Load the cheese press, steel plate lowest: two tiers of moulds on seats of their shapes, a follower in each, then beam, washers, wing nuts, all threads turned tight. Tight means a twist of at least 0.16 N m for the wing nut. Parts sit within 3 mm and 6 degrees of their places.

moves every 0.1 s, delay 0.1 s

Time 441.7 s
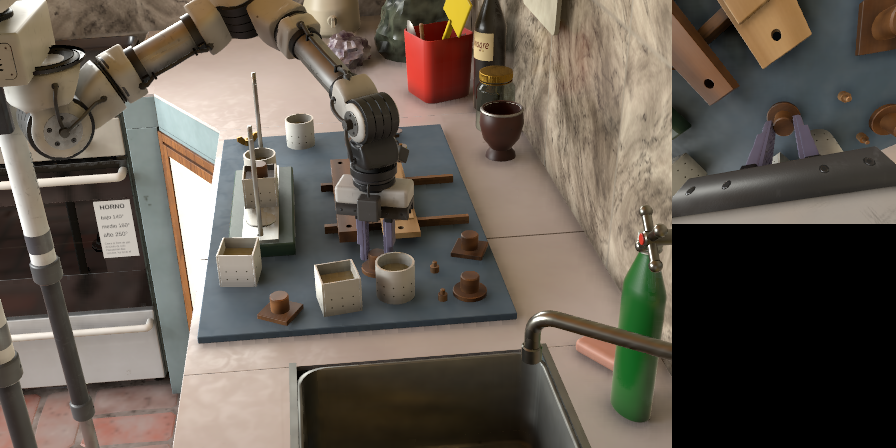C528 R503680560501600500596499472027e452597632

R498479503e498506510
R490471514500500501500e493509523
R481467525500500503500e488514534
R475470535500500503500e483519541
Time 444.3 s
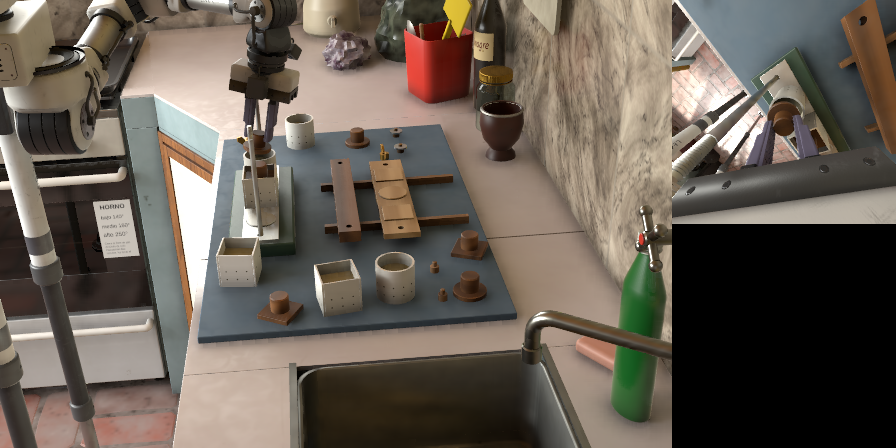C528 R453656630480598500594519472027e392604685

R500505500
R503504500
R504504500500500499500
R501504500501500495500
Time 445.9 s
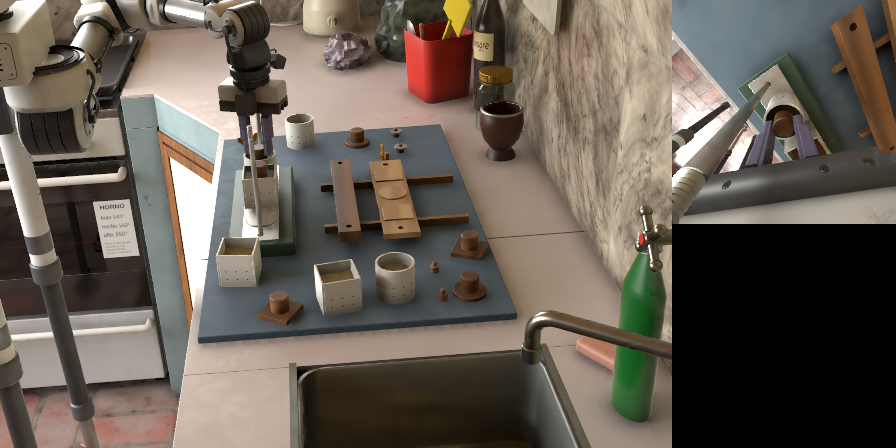C528 R453664630500600501596500472027e383609688

hold
hold
hold
hold
hold
R500500500500500500510
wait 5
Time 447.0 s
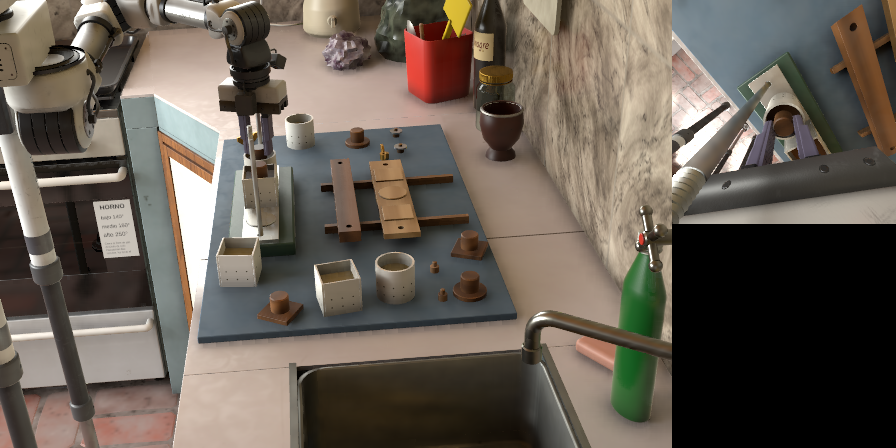C528 R453664630500600500596500472027e383610688

hold
hold
R500497500
R501488500
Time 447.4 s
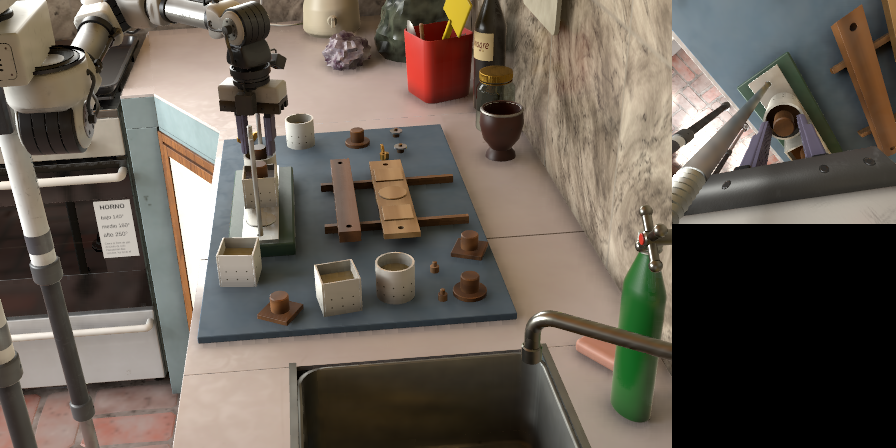C528 R453663630500600500596500472037e383610688

R507479500500498500540
R520474499500493500500
R531476499500490500500e525480491
R534485499500489500500
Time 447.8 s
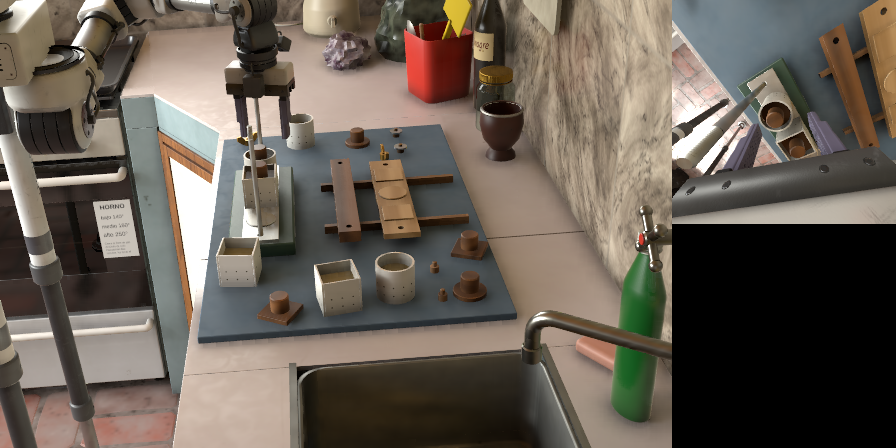C528 R459654630500600500598500478072e386606686

R531494499500490500500
R523498499500492500500
R515500500501495500500
R512500500501496499500
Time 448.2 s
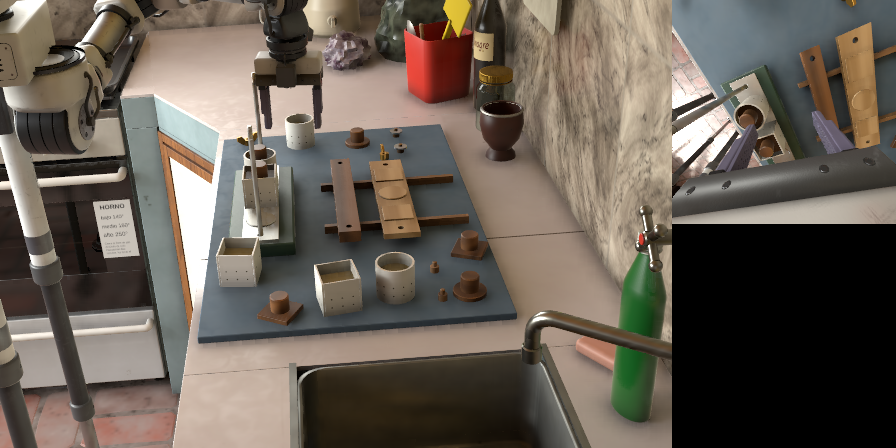C528 R470651629499600500600501492077e397601683

R514501501500494499500e509496496
R521502506500490500500e512496495
R524502513500486500500e512497495
R519502523500483500500e504498498
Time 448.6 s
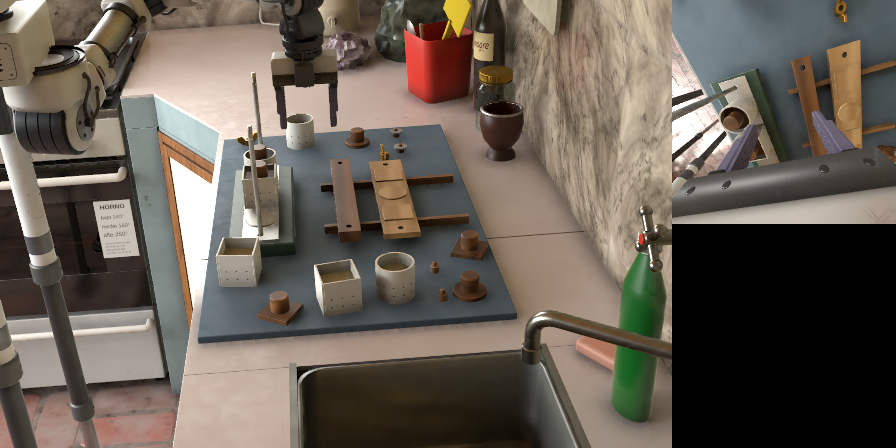C528 R478652631500600501600500503077e401600681

R510501533500481499500e492500503
R498502543500480499500e480501506
R490502550500480500500e472502508
R485502553500481500500e469503508
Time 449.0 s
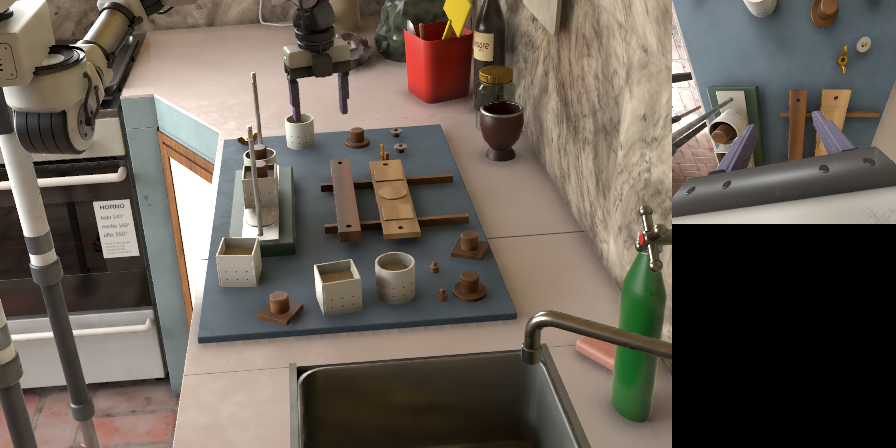C528 R480653649500600501594500535077e396600683

R483502554500481500500e469501506
R483503554500481500500e471502505
R483504553501482500500e475503504
R484508551501482500500e479505503
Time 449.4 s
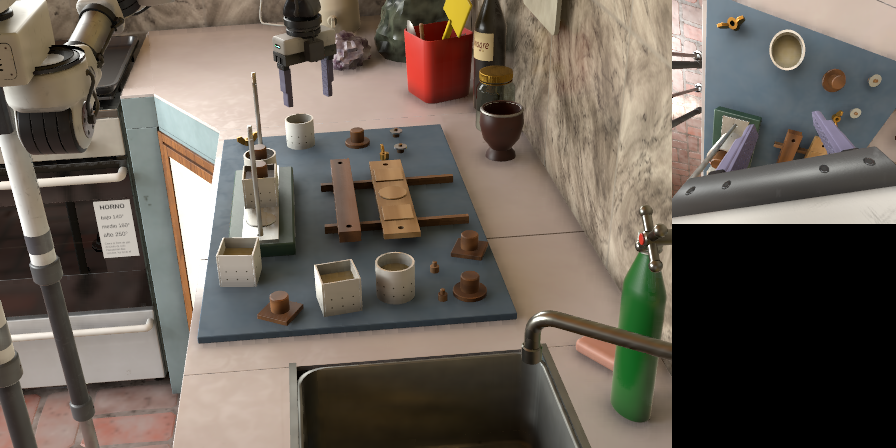C528 R475653670500600500582500557077e386601685

R486513546501484500500e483507503
R489519535500488500500e489510504
R493523522500492500500e493511504
R497521511e497510503
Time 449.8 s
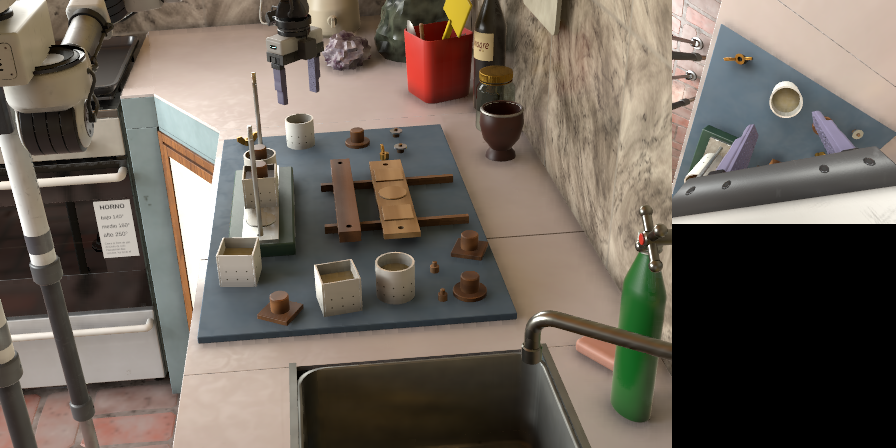C528 R469661688500600500568500574077e378606687

R499515503e499507502
Re500503501
R500502500
hold
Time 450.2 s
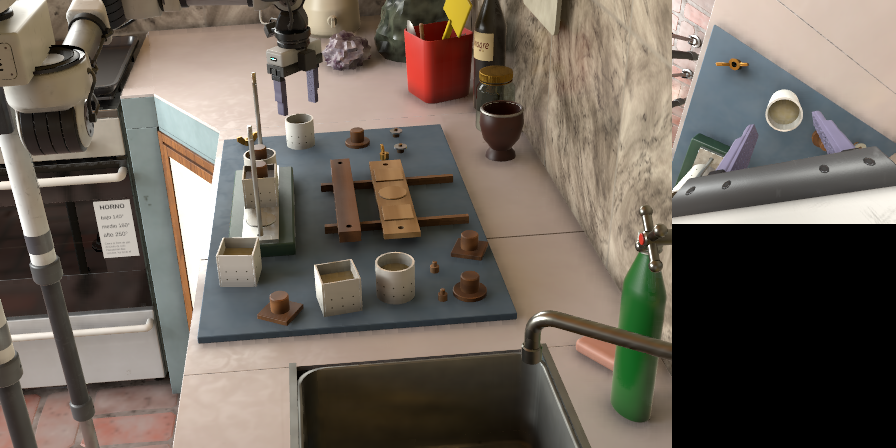C528 R469665689500600501567499574077e378607688

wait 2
R500507500
R500515501
R500521501
R500521500e501508502
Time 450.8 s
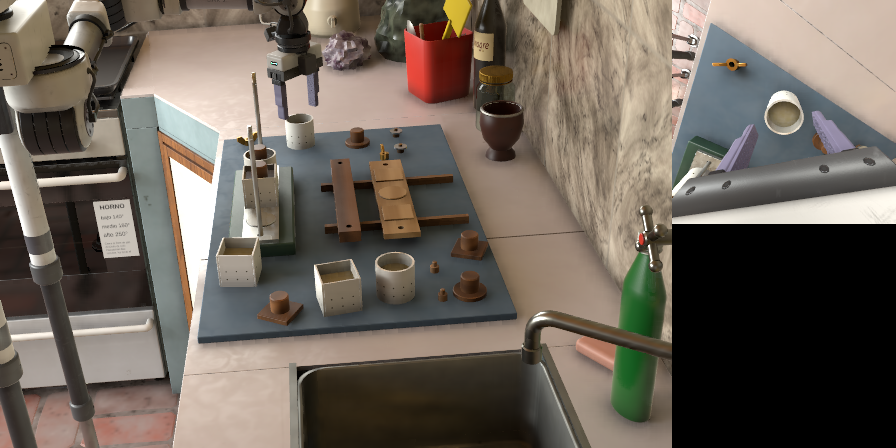C528 R469668690500600501567499574077e378609688

R500518499e501505501
R500512500
R500507500
hold
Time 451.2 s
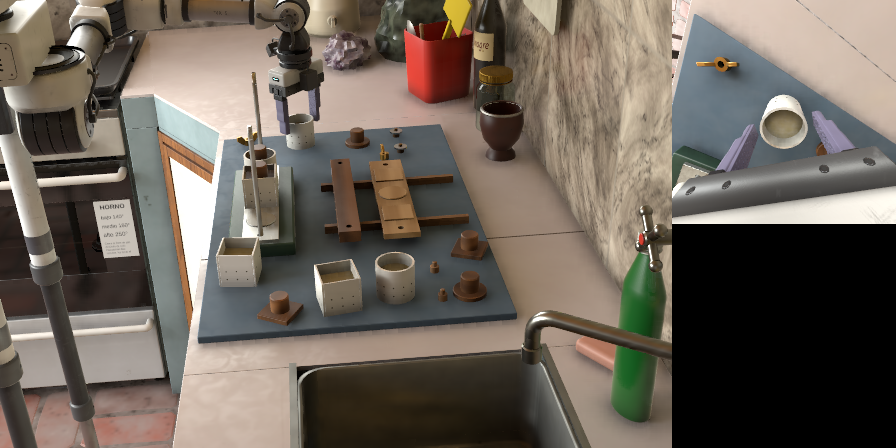C528 R469676690500600501567499574077e378612689

R500500500
R500499500500500500472
hold
R500500500
hold
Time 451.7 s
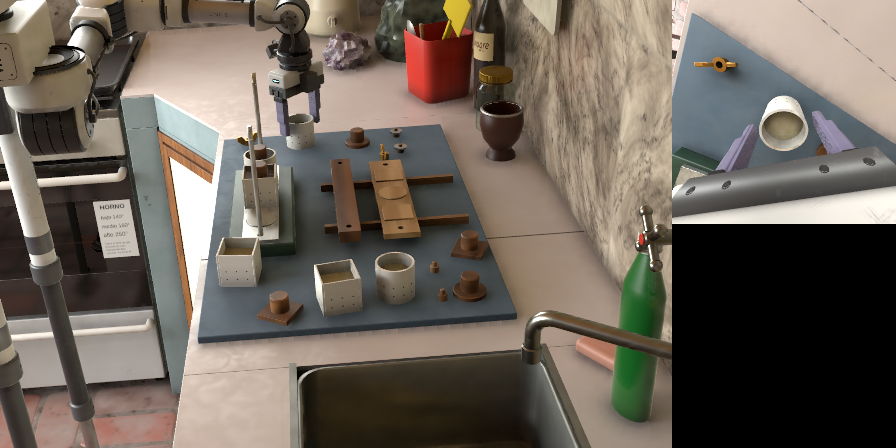C528 R469676690500600501567499574071e378613689

hold
hold
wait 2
R500491499
R501481496
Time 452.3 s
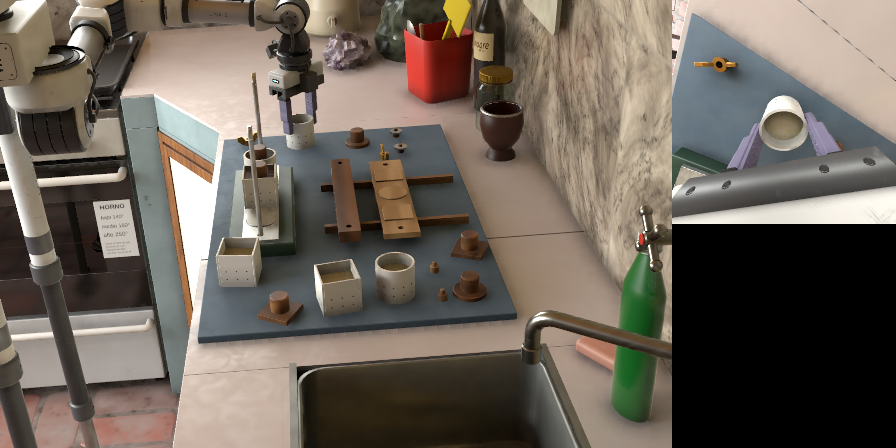C528 R469676690500600501567499574057e378613689

R505472484
R509469470e508481495
R511474459499500499500e511483495
R512480453e513486495
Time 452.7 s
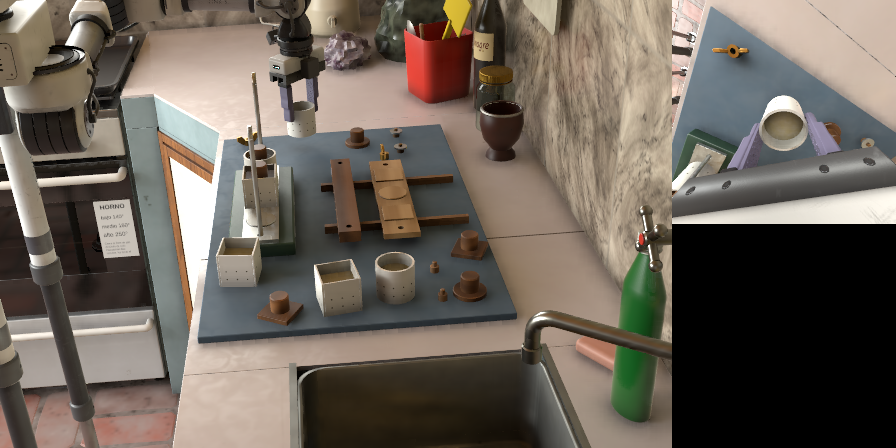C528 R471665680500600501567499574057e381605687

R514486450499500499500e518489495
R514490449499500499500
R514492448498500499500e524506499
R514492448498500499500e527507498
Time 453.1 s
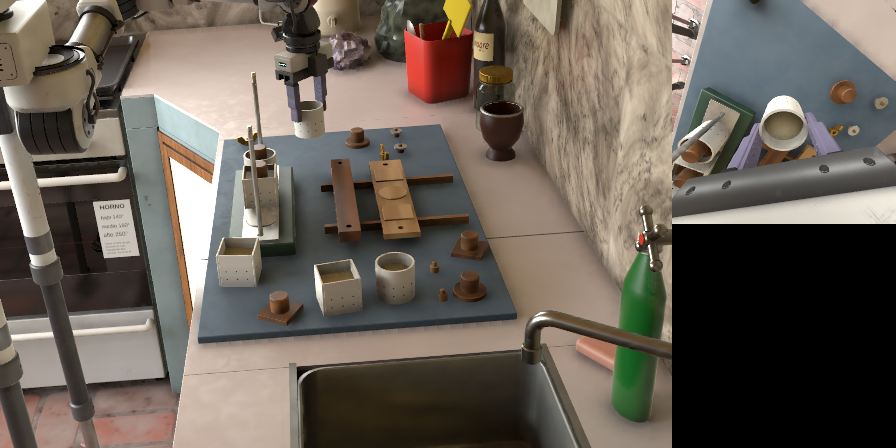C528 R476660661502600500567499574057e387602685

R514492448e528500495
R514491448499500499500e529493491
R512491448e529491489
R509492448499500499500e530500491
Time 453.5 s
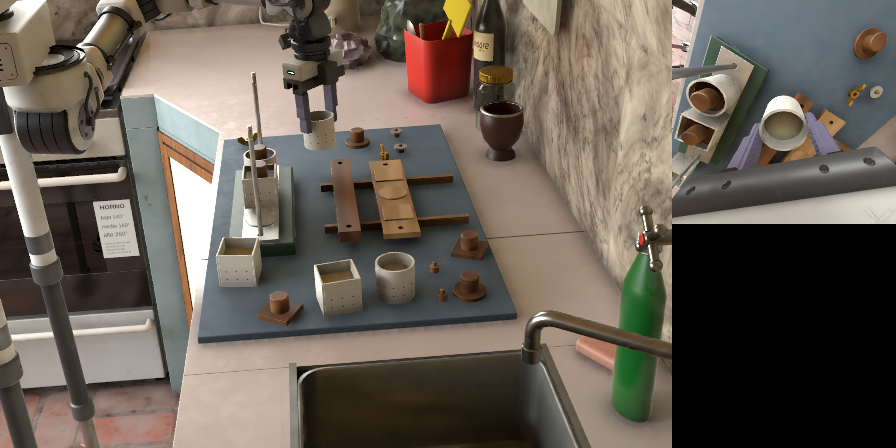C528 R481656638503600498567499574057e399603683

R502491448498500498500e527507493
R494491449
R485491456499500499500
R480492465499500499500
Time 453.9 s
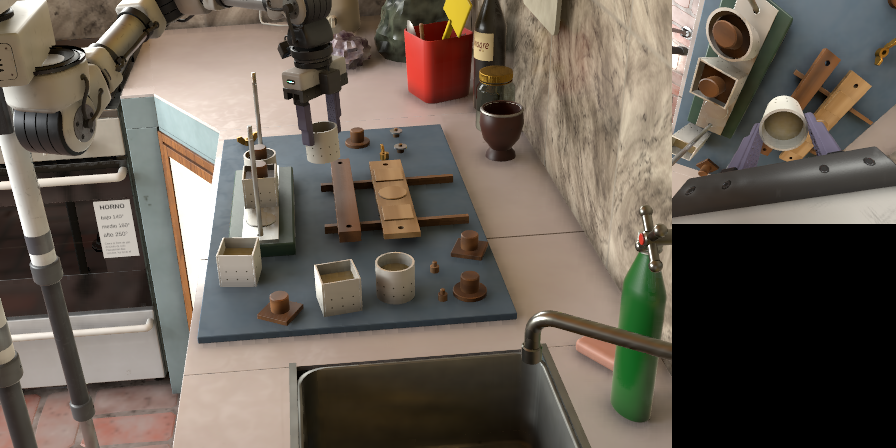C528 R482653616505600496567499574057e410603678

R481494477
R484497486499500500500
R488498492499500500500
R489498493e499506503
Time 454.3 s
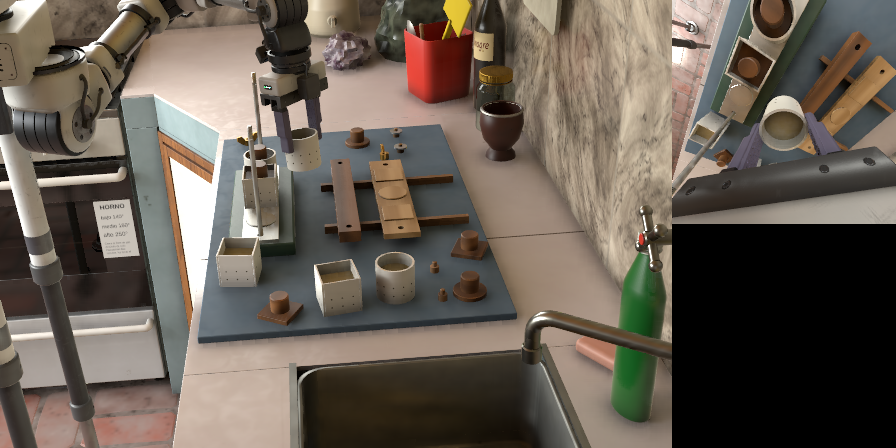C528 R473650605506600495567499574057e411600677

R482499489e501511504
R473502483499500499500
R467512479
R466522479
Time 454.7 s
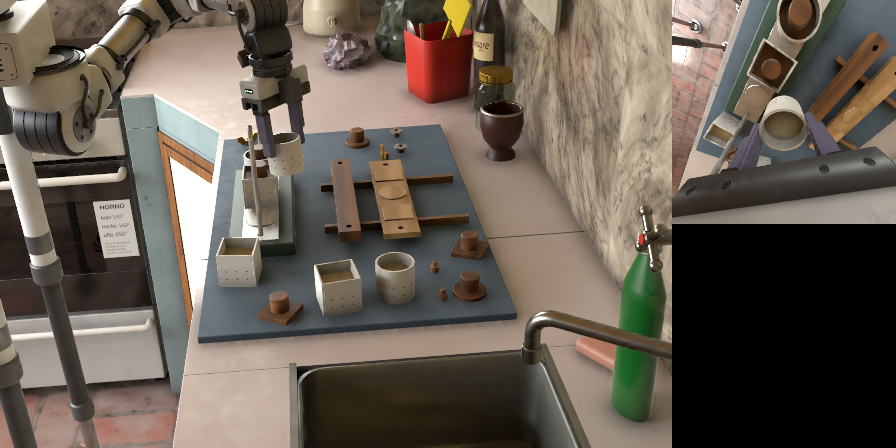C528 R464651599507600494567499574057e410604679

R475530485499500500500
R487532493e500510503
R495525498e501508502
R498516499e501505501
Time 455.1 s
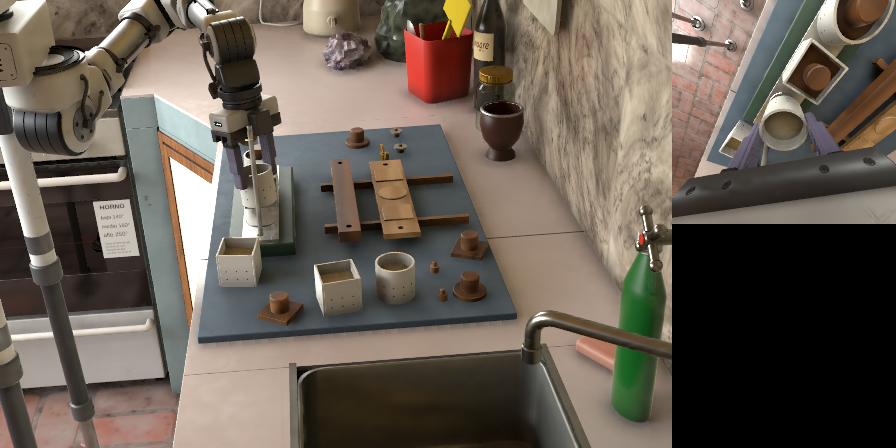C528 R455662594508600493567500574057e410607680

R500508499
R500502500
hold
hold
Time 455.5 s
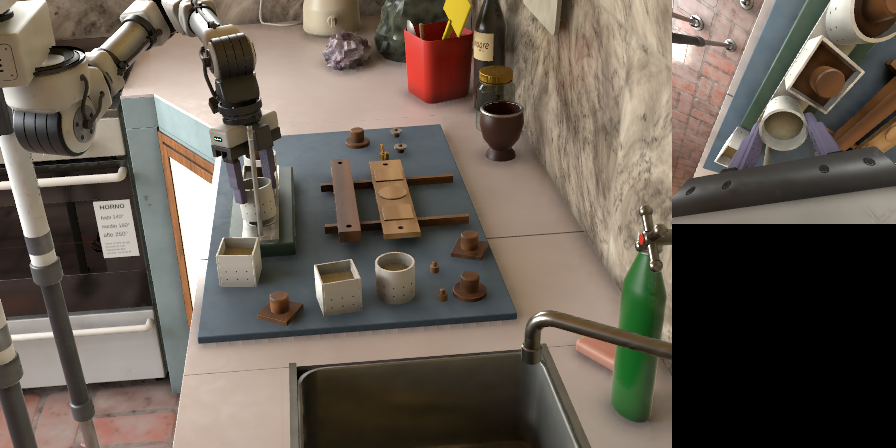C528 R454667594507599493567500574057e411608680

hold
R500501500
R501503500
R501504500
R502504499
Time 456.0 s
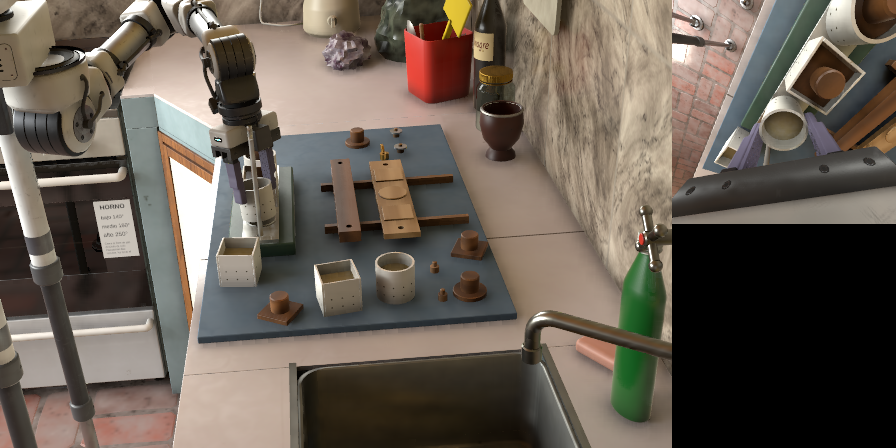C528 R454667594507600493567500574057e411609680

R502503498502500501500
R502502498504500504500
R502502498505500506500
R502503499505500506500
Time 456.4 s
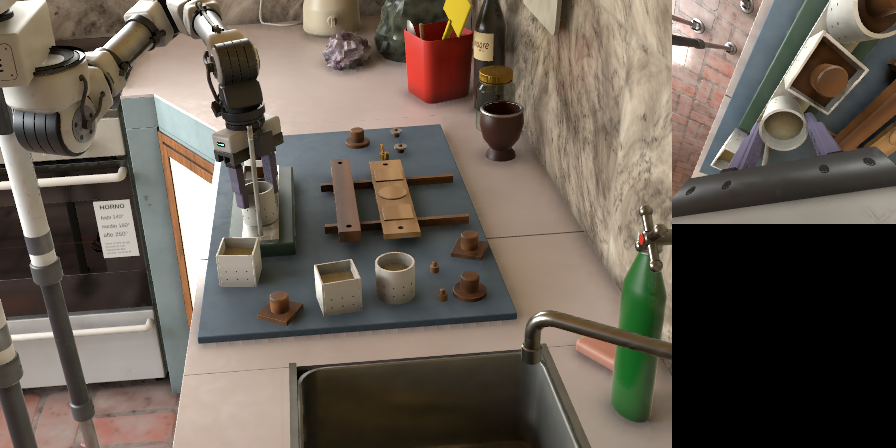C528 R455669593505600496567500574057e414608678

R501503500505500505500
hold
R499500500499500499500
hold
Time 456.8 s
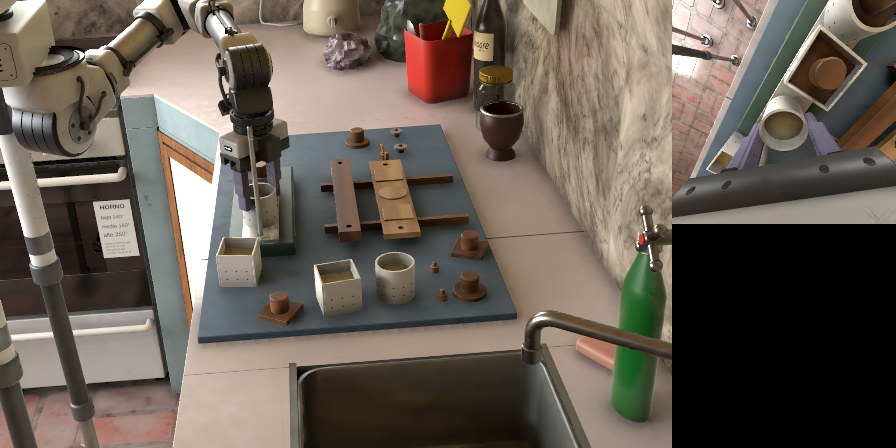C528 R456669593499600502567499575057e419605674

hold
hold
hold
hold
R500500501499500500510
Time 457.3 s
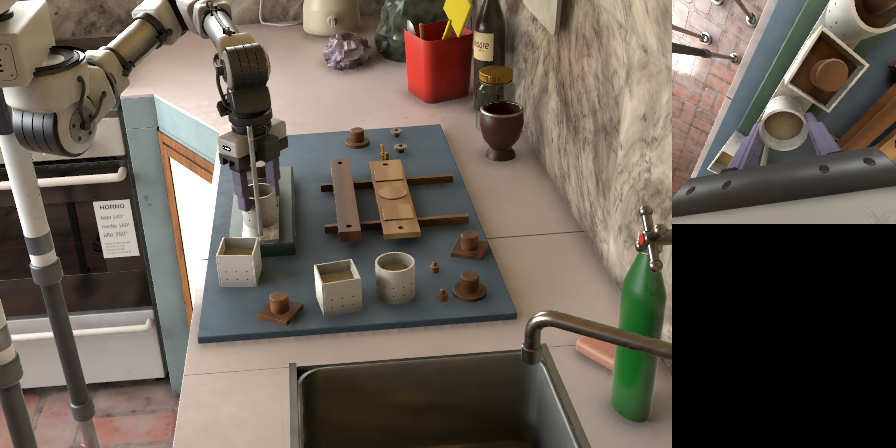C528 R455669593500600501567499574057e418606675

hold
R500500500
hold
R500496500
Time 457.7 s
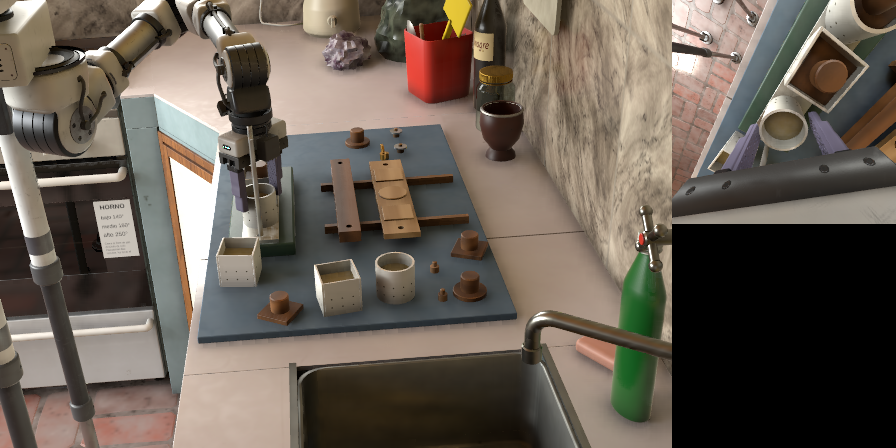C528 R455669593500600500567500574067e418607676

R500487500
R500474501
R501460501
R503451500501500500479e496479494
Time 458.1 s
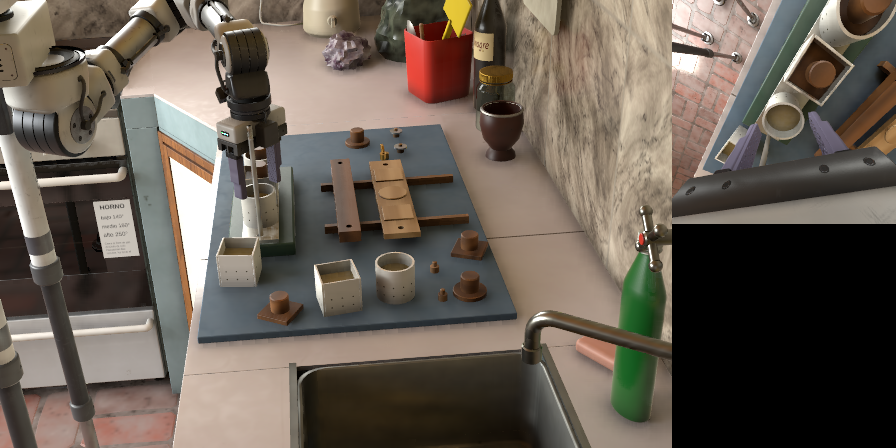C528 R455661593500600500567500574067e417605676

R507447501e496476492
R512447502e499479491
R519450504e504483489
R526460505e508485488
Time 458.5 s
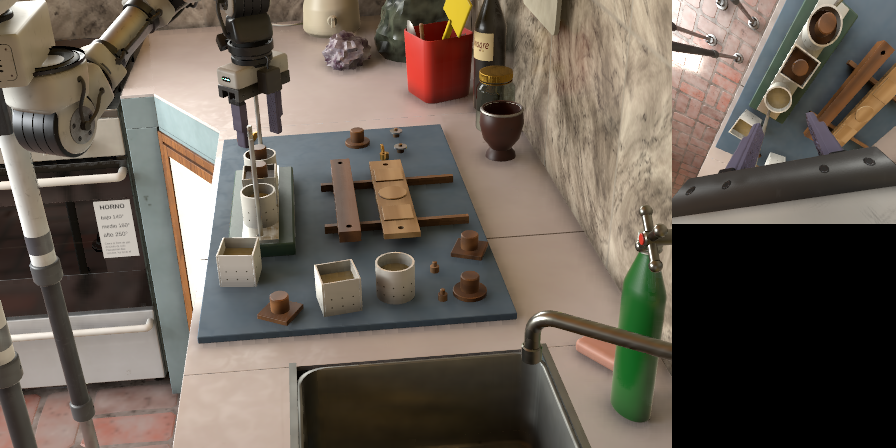C528 R459639593500600500567500574053e415596673

R531476505e511492490
R529491505500500500500e512498492
R521499504
R515503503
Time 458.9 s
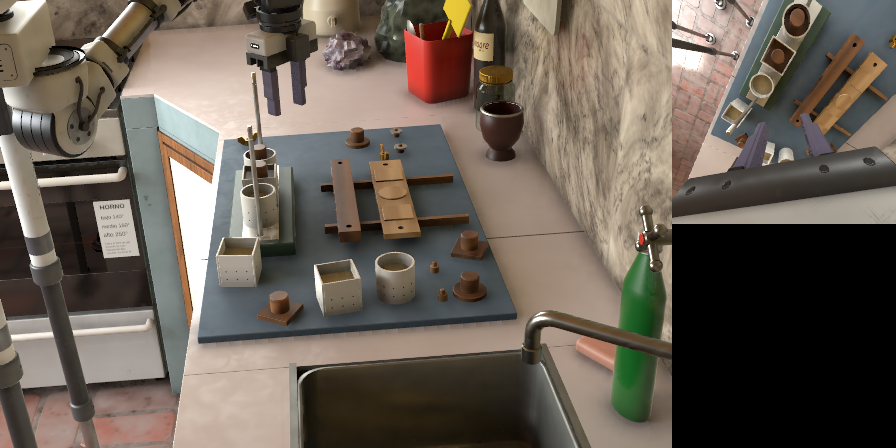C528 R471630595500600500567500574046e419592668

R515505502
R522508500
R535513496
R543518488e529507481
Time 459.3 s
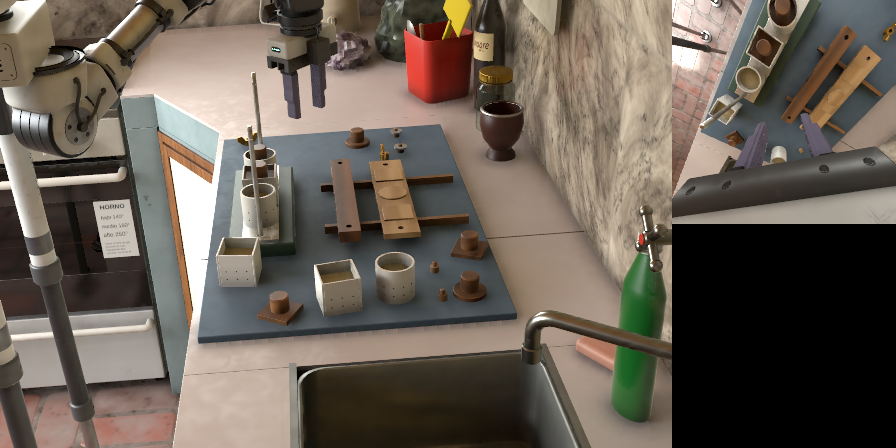C528 R479632595500600500567500574046e424594666

R545520479e533505474
R543519471e535507470
R540518465e536509466
R538519462e534510463
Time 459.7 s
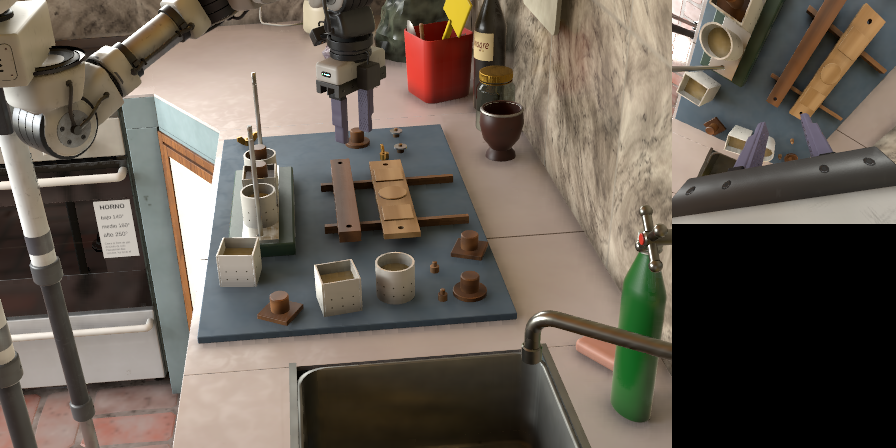C528 R498640585500600500567500574046e438597655

R537519460e532512461
R536518460e529511459
R535517460e527511455
R535518460e524513453
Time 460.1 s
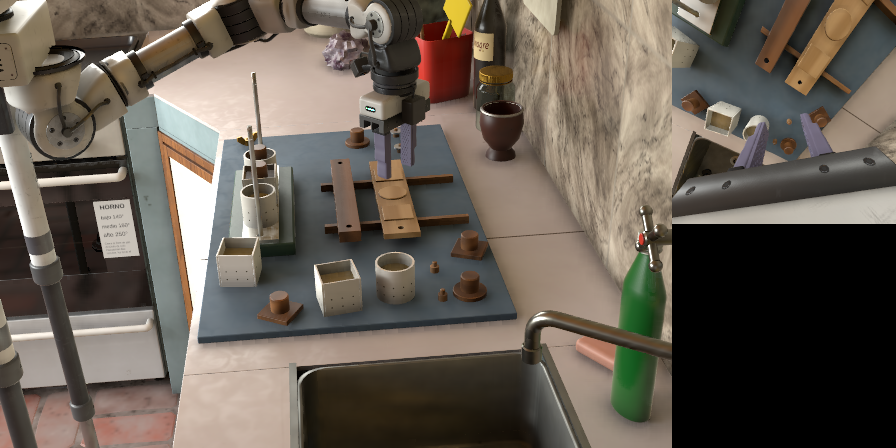C528 R515649566500600500567500574046e454603632

R535519459e522515450
R535521460e519516447
R534524461
R530527466
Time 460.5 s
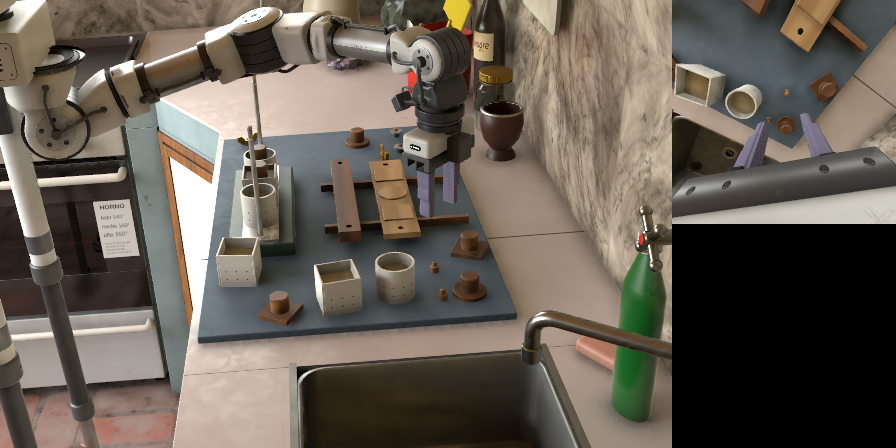C528 R527656551500600500567500574046e460608615

R523529474
R515528483
R508522491
R503514497
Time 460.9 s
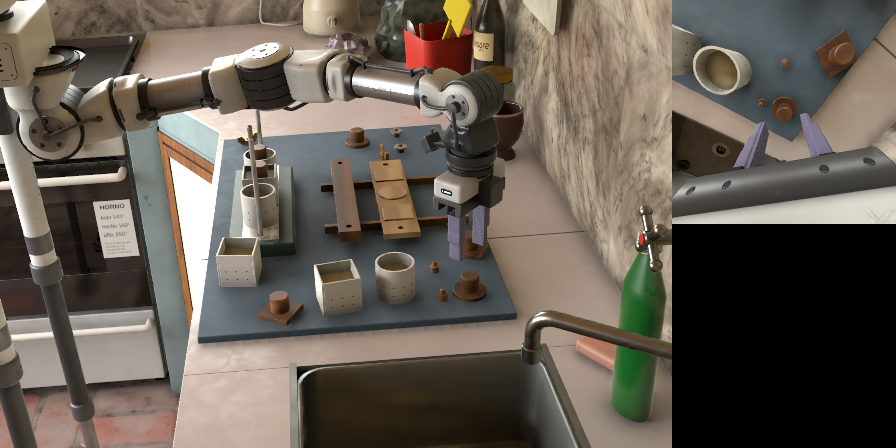C528 R535668541501600500567499574046e464617597

R501506499499500499500
hold
hold
hold
